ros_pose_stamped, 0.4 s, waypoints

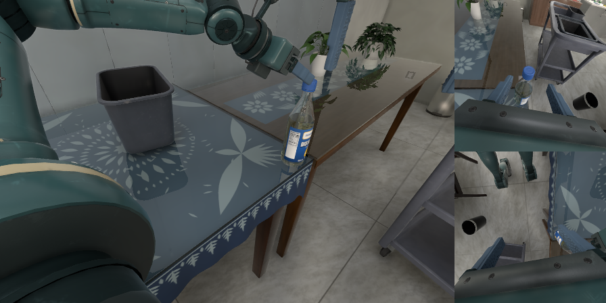R 408 82 346, 0 0 -100, 0 100 0, 110. L 557 254 274, 79 -32 -53, -38 -93 0, 69. Camera 95 57 416, 61 52 -60, 65 -76 0
right_pose: {position: {x: 0.4080, y: 0.0818, z: 0.3459}, orientation: {x: 0.000, y: 1.000, z: 0.000, w: 0.000}}
right_gripper: {position: 0.1100}
left_pose: {position: {x: 0.5571, y: 0.2535, z: 0.2741}, orientation: {x: 0.858, y: -0.167, z: 0.476, w: 0.093}}
left_gripper: {position: 0.0695}

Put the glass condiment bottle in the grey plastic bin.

right_pose: {position: {x: 0.4084, y: 0.0817, z: 0.3457}, orientation: {x: 0.000, y: 1.000, z: 0.000, w: 0.000}}
left_pose: {position: {x: 0.6252, y: 0.2297, z: 0.2305}, orientation: {x: 0.858, y: -0.166, z: 0.476, w: 0.093}}
left_gripper: {position: 0.0640}
